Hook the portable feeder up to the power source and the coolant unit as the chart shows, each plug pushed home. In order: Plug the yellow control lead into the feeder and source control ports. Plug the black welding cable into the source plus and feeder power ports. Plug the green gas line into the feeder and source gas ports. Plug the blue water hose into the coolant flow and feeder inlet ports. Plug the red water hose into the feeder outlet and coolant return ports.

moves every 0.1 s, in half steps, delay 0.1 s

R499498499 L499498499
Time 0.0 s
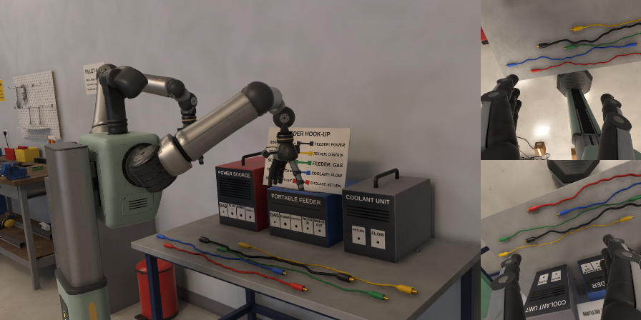C509 R538591650500600500446500584126t500425645i523574647m500574647r477574647e513513580 L447572714500600500554500416126t500576645i523426647m500426647r477426647e371485715

R499494499 L499494499
R497486497e500488503 L497486497e506486500
R497472497e500474503 L497472497e506472502
R497460497e502464504 L497460497e506462502
R497452497e499458504 L498452496e505456497
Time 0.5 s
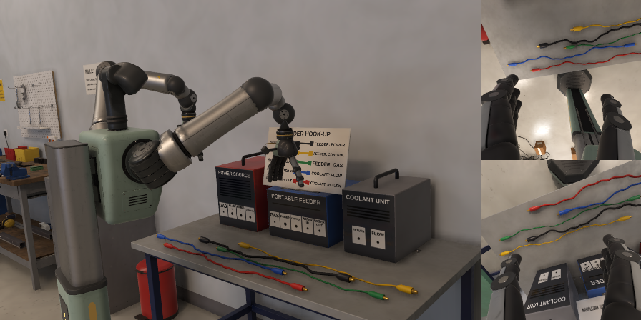C509 R538586650500600500446500584126t500425645i523574647m500574647r477574647e513510580 L447568714500600500554500416126t500576645i523426647m500426647r477426647e371482715

R500446497e498454506 L500444497e505454494
R499450499e498458506 L499450499e505456497
R499458499e500460506 L499458499e506458500
R499460499e500462506 L499460499e507460501
R499458499e500462506 L499458499e507460501
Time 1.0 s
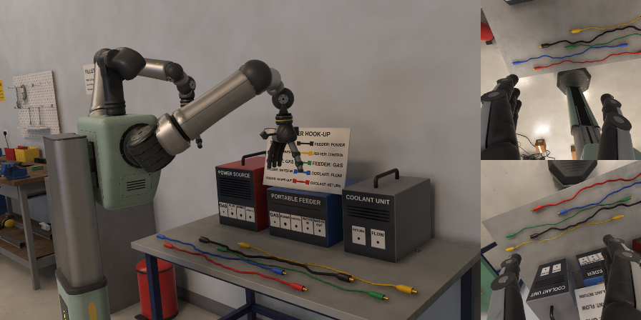C509 R538573650500600500446500584126t500425645i523574647m500574647r477574647e512498581 L447555714500600500554500416126t500576645i523426647m500426647r477426647e371470715

R497458497e502462504 L497458497e506460500
R497460497e500462503 L497460497e506460500
R497460497e500462506 L497460497e507460501
R499458499e500460506 L500458497e507460501
R499458499e500460506 L500458497e507460501
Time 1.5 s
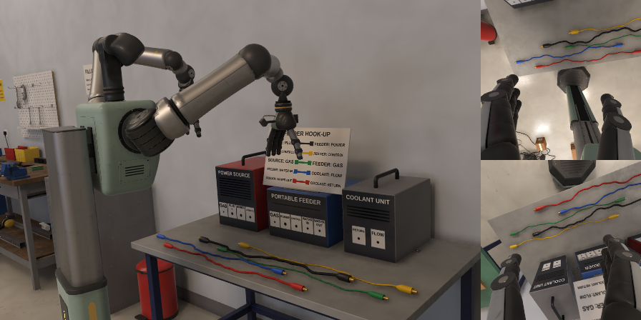C509 R538562650500600500446500584126t500425645i523574647m500574647r477574647e512487581 L447544714500600500554500416126t500576645i523426647m500426647r477426647e370459715

R497460497e502462504 L499460499e507460501
R497460497e502462504 L497462497e506460502
R498468496e503466503 L497468497e507462507
R498480496e503478503 L497480497e509474505
hold
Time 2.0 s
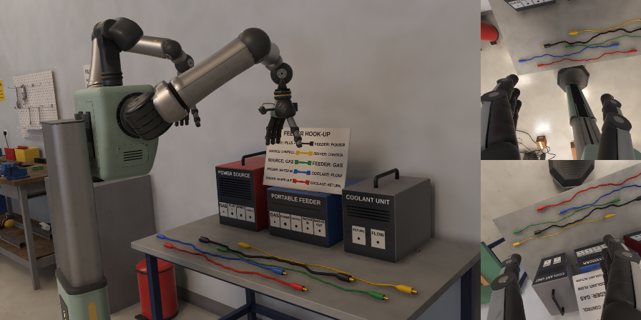C509 R538553650500600500446500584126t500425645i523574647m500574647r477574647e513476580 L447535714500600500554500416126t500576645i523426647m500426647r477426647e371448715

R499498499
hold
hold
hold
B502498502
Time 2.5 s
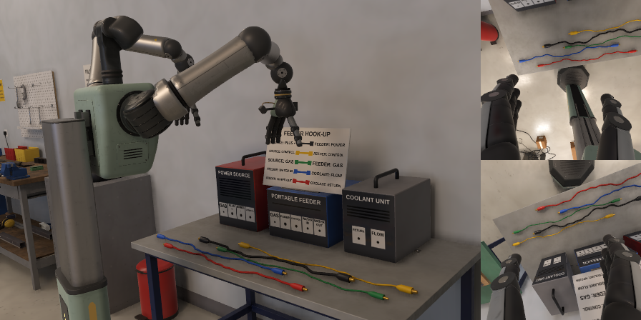C509 R538553650500600500446500584126t500425645i523574647m500574647r477574647e513475580 L447535714500600500554500416126t500576645i523426647m500426647r477426647e371447715

B509493510
B520484521
B531475532
B540468541
B545465546
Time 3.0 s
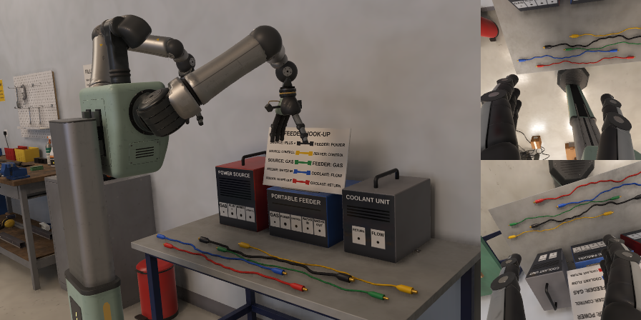C509 R546552659501600500440500580126t500425645i523574647m500574647r477574647e524475587 L450534717501600500560500420126t500576645i523426647m500426647r477426647e375447713

B546465546
B543467543
L486496499 B535472537
B525480527
B514489516
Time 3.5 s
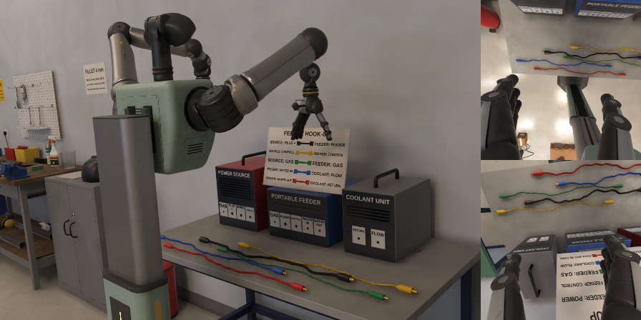C509 R567553681500600500429500570126t500425645i523574647m500574647r477574647e555475606 L464535723499600500572500430126t500576645i523426647m500426647r477426647e386447707

hold
hold
hold
hold
hold
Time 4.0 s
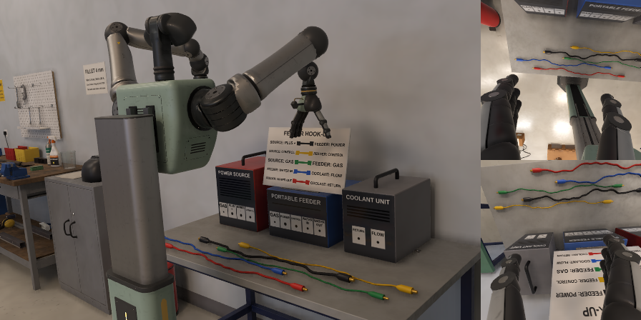C509 R565552683501600500427500569126t500425645i523574647m500574647r477574647e559475610 L461534723500600500573500431126t500576645i523426647m500426647r477426647e388447706

hold
hold
hold
hold
hold
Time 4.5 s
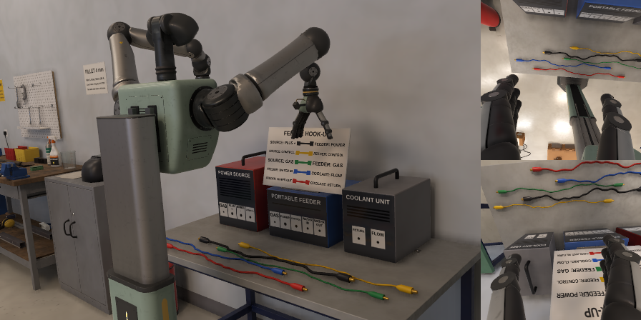C509 R567553684500600500427500569126t500425645i523574647m500574647r477574647e559475610 L463535724500600500573500431126t500576645i523426647m500426647r477426647e388447706

Li500498499r500498499
Li500491496r500491496
Li500483491r500483491
Li500481489r500481489
Li500481487r500481487
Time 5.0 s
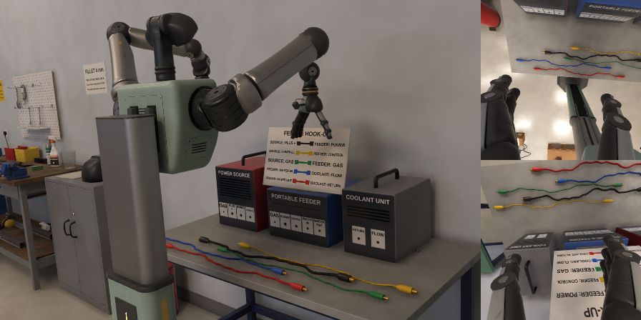C509 R567553684500600500427500569126t500425645i523574647m500574647r477574647e559475610 L463535724500600500573500431126t500576645i523415641m500426647r477415641e388447706

Li500486490r500486490
R498498497
hold
hold
Ri500502499r500502499
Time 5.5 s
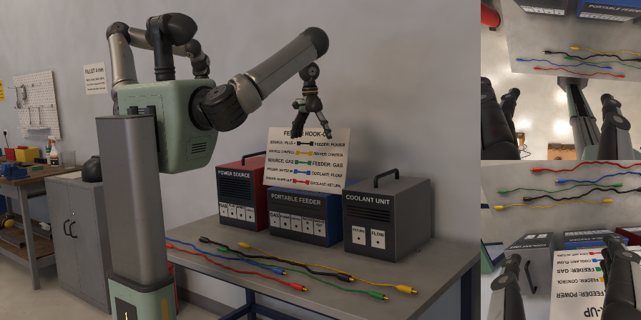C509 R566553684500600500427500569126t500425645i523574647m500574647r477574647e559475610 L462534724500600500573500431126t500576645i523397629m500426647r477397629e388447706

Ri500510496r500510496
Ri500517491r500517491
Ri500515492r500515492
Ri500516490r500516490
Ri500515489r500515489
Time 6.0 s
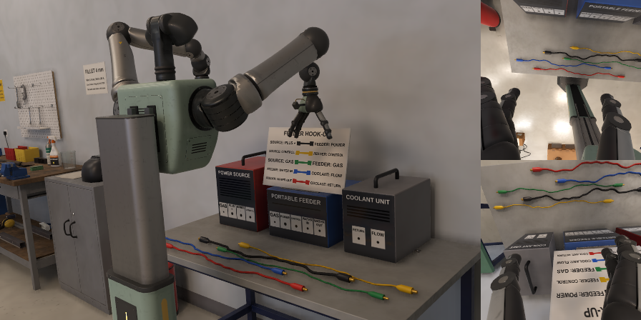C509 R567553684500600500427500569126t500425645i523589639m500574647r477589639e559475610 L462534724500600500573500431126t500576645i523397629m500426647r477397629e388447706

hold
hold
Ri500504496r500504496
R502504492502502499500t500504500i500503497m500497500r500503497 L503500498499494496500t500497500m500504500
R508516483504504499500t500507500m500493500e508498480 L510504500498484487500t500493500m500507500e481530537
R514528474506506498500t500510500m500491500e511494463 L514508503494472477500t500490500m500510500e459562564
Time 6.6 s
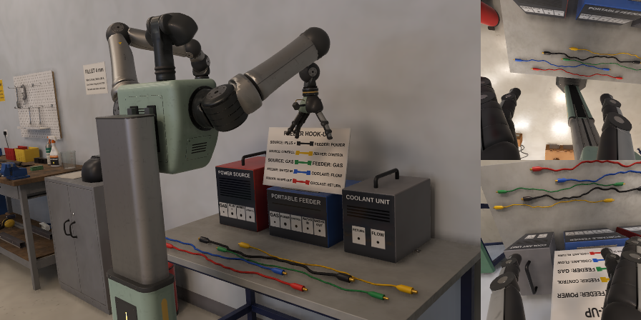C509 R567554683501600501428500569126t500427645i523600632m500572647r477600632e559475610 L463535724503600500575498434126t500574645i523397629m500429647r477397629e388447707

R517536464509508496500t500510500m500490500e517498450 L514512507491458470500t500489500m500510500e439580568
R519548456509512496500t500509500m500490500e528516442 L510518515489446462500t500491500m500510500e424588556
R521554449509516496500t500508500m500489500e534530440 L505524518484436458500t500492500m500510500e414598544
R525562444509518496500t500506499m500489499e533538442 L499532520479428459500t500494500m500511500e410612535
R527564443507518496500t500506499m500489499e529542447 L492540524476424461500t500494499m500511500
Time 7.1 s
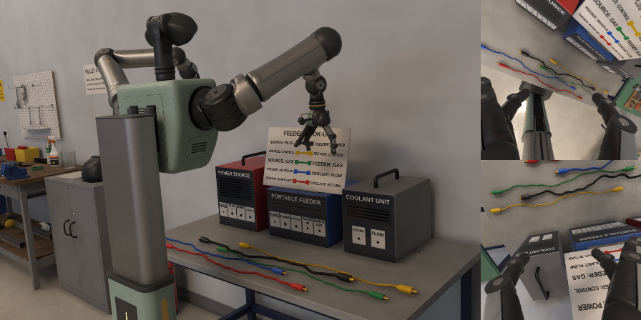C509 R573566673505600508436496577098t500440646i523599632m500556647r477599632e565478596 L467540728535594498591465477098t500560646i523397629m500444647r477397629e369468722

R525564444505520497500t500506500m500489500e527548455 L486546529473426463500t500494499m500511500
R526562446502522496500t500507500m500489500 L477554530469426465500t500493499m500511500
R526562446501522497500t500508500m500489500 L470562530467426469500t500492500m500512500
R526562446499522496500t500509500m500489500 L464570532464426471500t500491500m500512500
R526562446499524496500t500509499m500488500 L461578529462428475500t500491500m500512500e465682463
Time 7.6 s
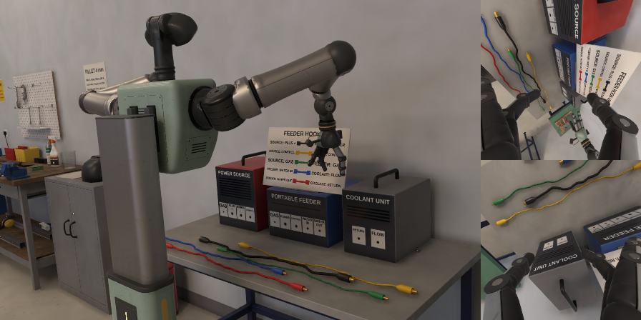C509 R581584659509599510452496588073t500449645i523599632m500539646r477599632e572489582 L463555737562578508565442549072t500551645i523397629m500461647r477397629e348509725

R526564446498524497500t500509499m500495500 L459586525458428478500t500491500m500505500
R526562446496526498500t500509500m500495500 L459594521456428481500t500491500m500505500e477628431
R526562446496526498500t500509500 L461598517456428481500t500491500e472590420
R528564445495528496500t500510500e509544484 L463606513454428483500t500490500e478578418
R526562446495528496500t500502500i500503497m500496500r500503497e508546487 L466610506454428485500t500498500m500505499e490574425
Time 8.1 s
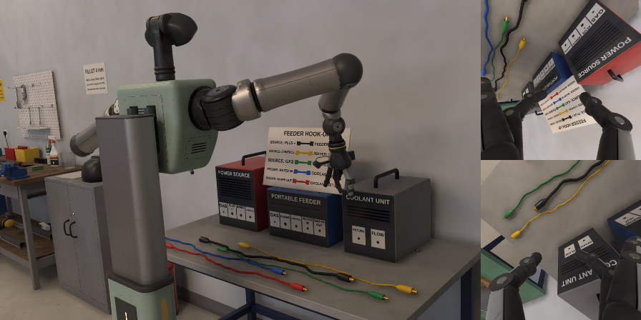C509 R588602644514599504475500597052t500461645i523599632m500530647r477599632e575498575 L453580744567570522504466594051t500539645i523397629m500470647r477397629e340550708

R525560447493528497500t500510499i500501499m500482496r500501499 L474614498454428490500t500490498i500502502m500517495r500502502e504572435
R527562448492530496500t500502500i500503497m500499500r500503497e507540496 L480620492453426491500t500498500i500500499m500499500r500500499e518574437
R527562448494530494500t500505500m500504501 L490620482455426494500t500495500m500495501e524568450
R529562447494530494500i500503498r500503498e503544493 L498620472457426498500e535564462
R529560447493532493500e502548496 L509618463460424501500t500498500i500498498r500498498e549566472
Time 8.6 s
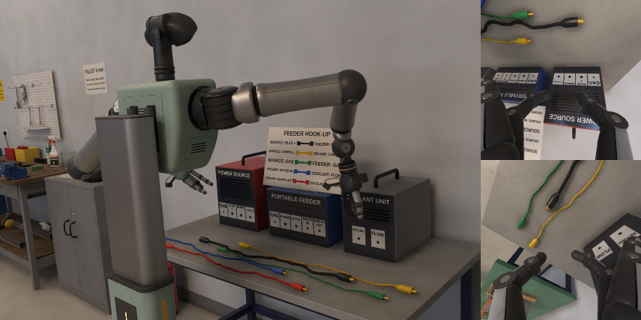C509 R596619630517598493503506600041t500468645i523598633m500526646r477598633e577510572 L449612742555577533439510579041t500532645i523400632m500473646r477400632e342570689

R529562447494532492500i500504496r500504496e503542501 L519616456461422503500i500498498r500498498e566574477
R530562448494532492500 L527612450464420507500e590582475
R530560451496532491500i500502498r500502498 L533604446469420511500e615590463
R530560451497532488500 L543594442476420514500i500498498r500498498
R534560450497532488500e497552502 L549586438481420518500r500495496
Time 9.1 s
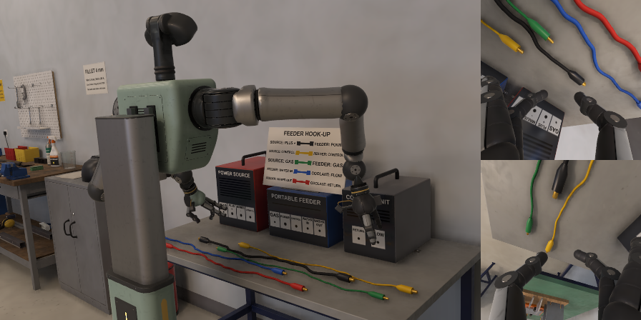C509 R605636616521596482533510594042t500469645i523602629m500529647r477602629e577520573 L456643730525591534403523511042t500531645i523402634m500471647r477402634e362591680

R535560452498532487500 L552570438487420521500
R534562450497532485500 L550556442494424523500i500497498e613532491
R532556459499530484500 L542540452501436523500e600520505
R530548465502526484500 L531524464506450520500i500496497r500498498e580510511
R526538470503520486500 L522514475507462514500i500495496
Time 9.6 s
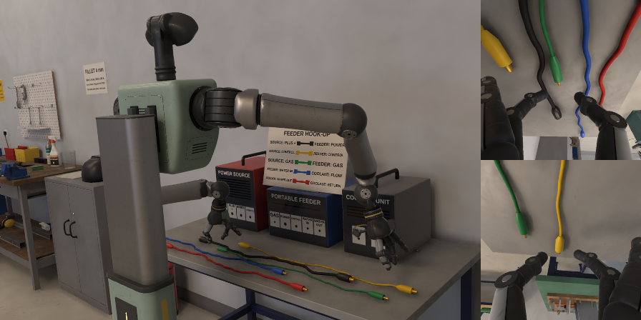C509 R615653604526593474561506579042t500469645i523603629m500529647r477603629e576532574 L470659716485594531416504446042t500531645i523401633m500471647r477399630e393603674

R519530478501516487500 L514508481507472510500
R513520484500512490500 L508504487504480507500r500497498
R508514487501508494500 L507502493503488505500
R504508492501504497500 L502500496502494503500r500498498
hold
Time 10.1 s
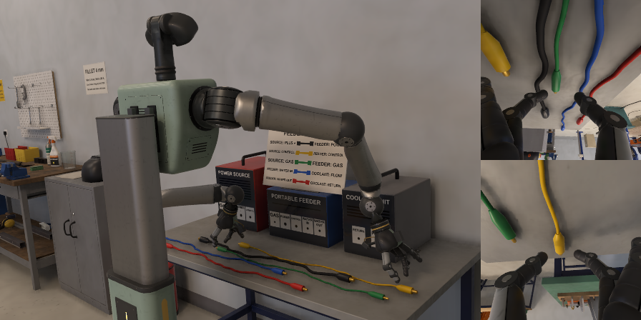C509 R620660599530591471570500571042t500469645i523603629m500529647r477603629e575539576 L473660712471591530429500429042t500531645i523397629m500471647r477398629e404604676

L497500499
hold
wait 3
R497496499 L496498501
R497494499
hold
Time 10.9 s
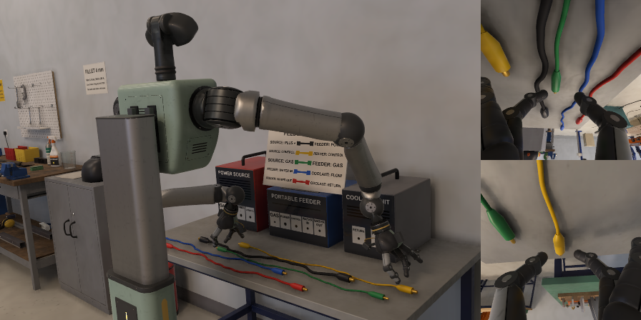C509 R620660599530591471570500571042t500469645i523603629m500529647r477603629e575539576 L473661712470591530430500429042t500531645i523397629m500471647r477397629e404604676

hold
hold
R496498501
Re495518489
Re490530475
Re488532472
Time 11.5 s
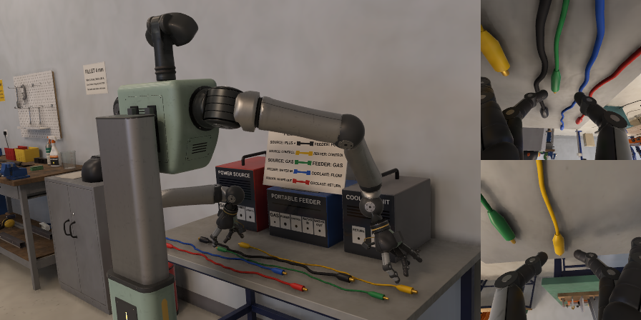C509 R620660599530591471570500571042t500469645i523603629m500529647r477603629e574540575 L473661712470591530430500429042t500531645i523397629m500471647r477397629e404604676

Re487532477
Re487532480
R498498501e486530483
Re485532486
Re485530486
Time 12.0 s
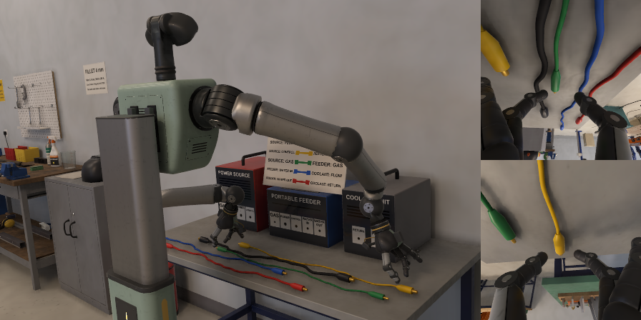C509 R620660599530591471570500571042t500469645i523603629m500529647r477603629e571548568 L473660712470591530430500429042t500531645i523397629m500471647r477397629e404603676

Re485530486
Re484530487
Re482532488
Re481532489
Re481532493
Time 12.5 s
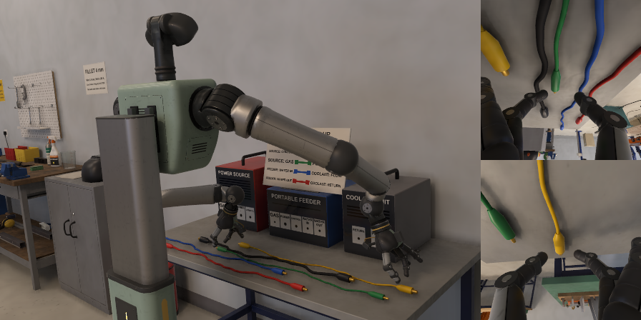C509 R620660599530591471570500571042t500469645i523603629m500529647r477603629e567557563 L473660712470591530430500429042t500531645i523397629m500471647r477397629e404604676

Re480532492
Re477534491
R500496500501500497500e472540490
Re462554490
Re467546494
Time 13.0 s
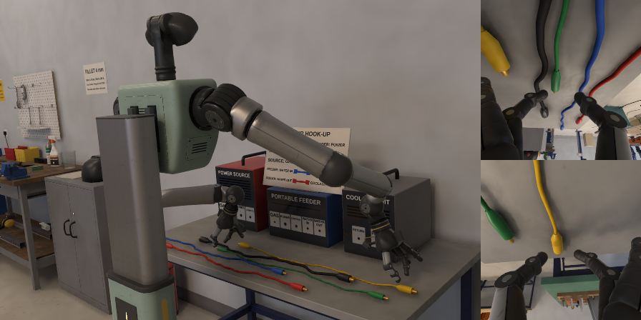C509 R620660599530591471570499571042t500469645i523603629m500529647r477603629e562564561 L473661712470591530430500429042t500531645i523397629m500471647r477397629e404603676

Re473536499
Re471536500
Re470536501
R496498501e471536503
Re469534504
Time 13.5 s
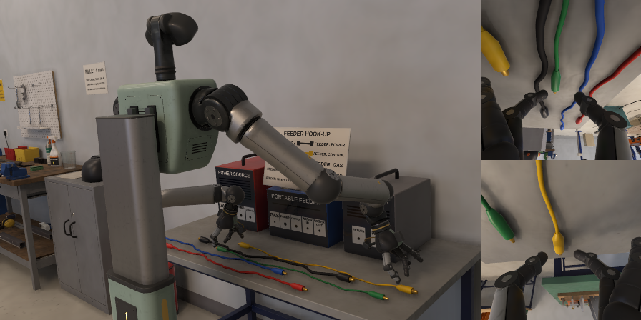C509 R620660599530591471570499571042t500469645i523603629m500529647r477603629e553575559 L473661712470591530430500429042t500531645i523397629m500471647r477397629e404603676

Re469532504
Re467530505
Re472526505
hold
R497498499
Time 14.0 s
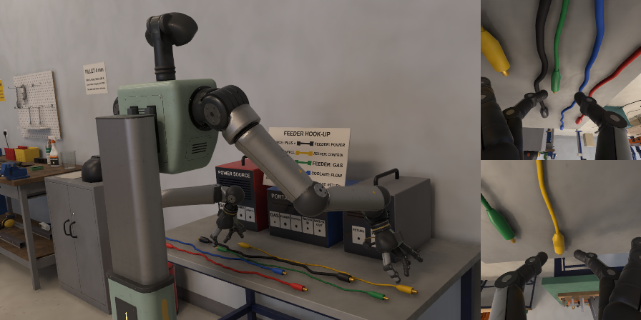C509 R620660599530591471570499571042t500469645i523603629m500529647r477603629e545583560 L473660712470591530430500429042t500531645i523397629m500471647r477397629e404604676

hold
hold
hold
L507500503t500497500m500503500
L512504504t500495500m500505500
L513514505502502499500m500505500
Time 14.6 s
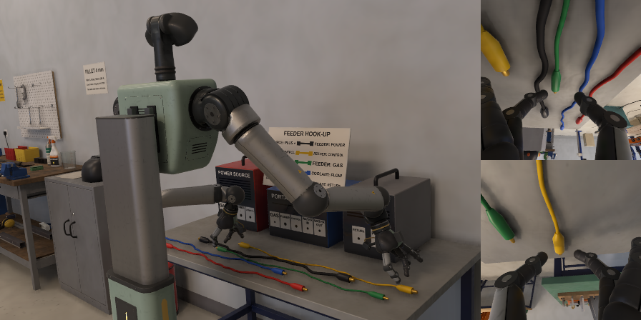C509 R620660599531591471570499571042t500469645i523603629m500529647r477603629e544584560 L474661712470591530430500429041t500530645i523397629m500472647r477397629e405604676

L512526504502504499500t500495500m500505500
L505526504t500499500m500501500
L498522501499502498500t500493498i500502502m500511497r500503502
L497514499t500499500i500501500m500501500r500501500
L498512497t500497499m500505499r500500501
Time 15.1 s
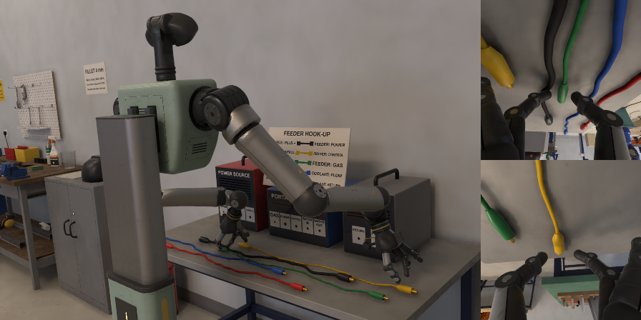C509 R620660599531591471570499571042t500469645i523603629m500529647r477603629e544584560 L477666714471590531428501430029t500525645i523397629m500478646r477398629e407602681

Lt500492498i500502502m500514496r500502502
Lt500501500i500497497m500499501r500499500
Lt500495499i500498498m500507499r500502502
Lt500503502i500496496m500493504r500498499
L492510496t500502501m500495503
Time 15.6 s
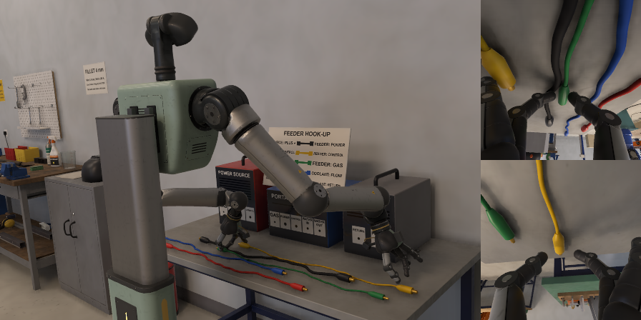C509 R620660599531591471570499571042t500469645i523603629m500529647r477603629e544584560 L477667714472591532428502430018t500520643i523401632m500485644r477398630e407602682

L491518494t500499501i500496496m500494503
L491524494t500497501
L491526494
Lt500496500m500494503
Lt500495498i500497497m500503502r500499499
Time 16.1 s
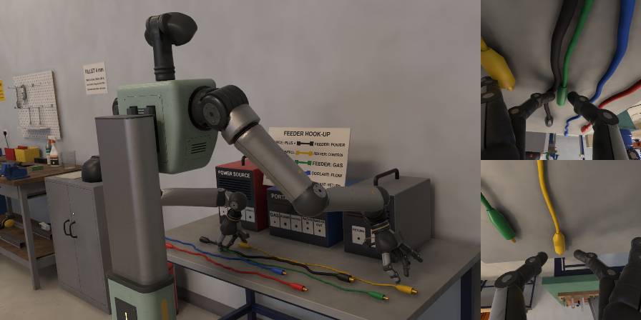C509 R620660598531591471570499571042t500469645i523603629m500529647r477603629e545583560 L477667714472590533428503430018t500519645i523401633m500483643r477399631e407602683

Lt500486494i500499500m500516496r500502502
Lt500478489i500503502m500528489r500505504
Lt500476488i500505504m500531486r500507506
Lt500480489i500506505r500507506
L490518492i500507505r500506505
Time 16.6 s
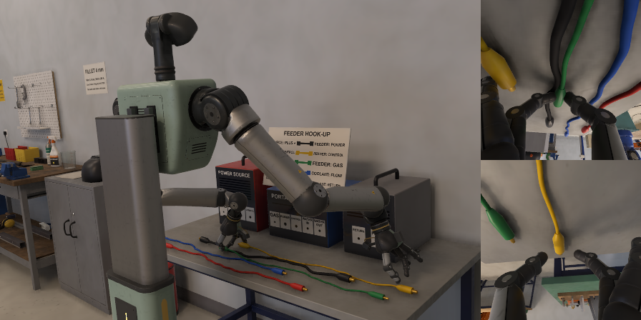C509 R620660599531591471570499571042t500469645i523603629m500529647r477603629e545583560 L477667714473590533428504430010t500513643i523403634m500485641r477404635e407602683

L486506497t500481490
L479494505i500506504r500503502
L464484525i500507504m500531485r500502501
L451474545498498501500t500481491i500507504m500530484r500502501
L437480557i500506504m500530483r500503502
